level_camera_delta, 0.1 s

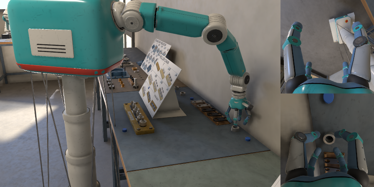R 461 545 1113, 8 100 0, -84 7 53, 47, tips 0 -30 123, 30 0 123, 0 30 123, -31 0 123. L -420 375 1486, 0 100 -1, 98 1 21, 126, tips 0 73 123, 73 0 123, 0 -73 123, -73 0 123. Base. Camera 597, 0 34 94, 100 1 0

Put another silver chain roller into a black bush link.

R500500499500500500500t500500500i500500500m500500500r500500500 L500500500 B500500500
